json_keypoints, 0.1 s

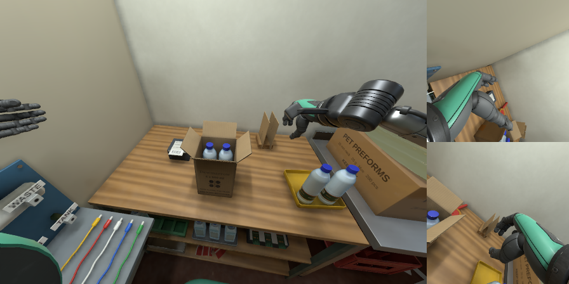R 500 -173 353, 33 0 -95, 94 12 32, 37, tips 15 21 124, 23 73 125, 6 72 125, -10 40 66, -21 39 60. L 329 482 464, 75 -66 -7, -58 -70 43, 96, tips 15 12 123, 21 -106 124, 4 -106 125, -13 -107 122, -28 -104 102. Base. Head 8 38. Camera 93 13 604, 77 12 -63, 15 -99 0
{"right": {"points": [461.0, -173.6, 465.9, 473.5, -176.6, 343.3, 526.8, -169.7, 361.7], "thumb": [14.9, 20.8, 124.2], "index": [23.4, 73.0, 125.0], "middle": [6.3, 72.5, 125.4], "ring": [-10.1, 40.2, 66.2], "little": [-21.5, 39.2, 59.7]}, "left": {"points": [238.9, 560.7, 471.6, 295.2, 441.1, 488.4, 362.2, 521.9, 439.1], "thumb": [15.0, 12.0, 123.1], "index": [21.1, -105.7, 124.2], "middle": [4.0, -106.2, 125.3], "ring": [-12.6, -106.9, 121.5], "little": [-28.2, -104.4, 102.2]}, "base": [0.0, 0.0, 0.000], "head": [0.147, 0.665]}

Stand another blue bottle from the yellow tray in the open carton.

{"right": {"points": [451.1, -213.4, 465.2, 462.6, -217.8, 342.5, 516.4, -219.7, 360.8], "thumb": [14.9, 20.5, 124.4], "index": [23.4, 73.2, 125.0], "middle": [6.4, 72.4, 125.5], "ring": [-10.1, 40.2, 66.4], "little": [-21.0, 39.2, 59.9]}, "left": {"points": [238.9, 560.7, 471.6, 295.2, 441.1, 488.4, 362.2, 521.9, 439.0]}, "base": [0.0, -0.1, 0.000]}
